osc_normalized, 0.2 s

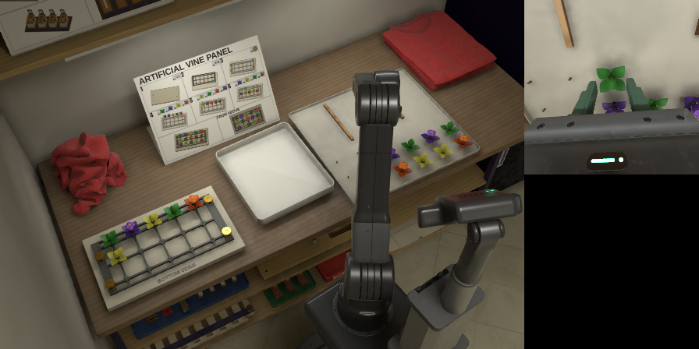R 471 -390 55, 0 0 -100, -11 -99 0, 44. Base. Camera -438 561 1520, 53 -30 -79, -55 -84 -5

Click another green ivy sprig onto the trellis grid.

[-0.003, 0.001, -0.055, 0.000, 0.000, 0.000, 0.20, 0.000, 0.000, 0.000]
